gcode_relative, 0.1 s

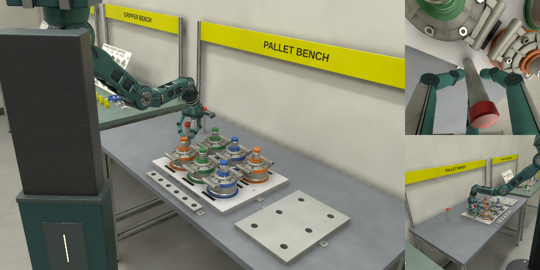R 489 -328 80, -15 17 -98, -63 74 22, 32, tips 0 -24 153, 21 12 152, -21 12 153. Base. Camera -1010 -385 764, 91 0 -41, 1 -100 2

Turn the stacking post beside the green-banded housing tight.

G91 G1 X0.4 Y0.3 Z-0.2 A-0.2 B-0.1 C-0.6 S22.0
